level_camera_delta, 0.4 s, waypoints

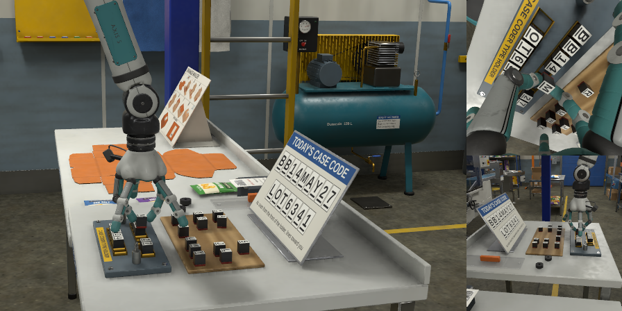R -183 500 1420, 0 100 0, 100 0 -2, 86, tips 0 -18 146, 111 -36 130, 9 15 147, -69 95 129, -111 -36 130. Base. Camera 563, 1 25 97, 100 -2 0

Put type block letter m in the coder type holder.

R500505499500500500486t500505498i501499499m496492497r500500500l499499499 B500500500
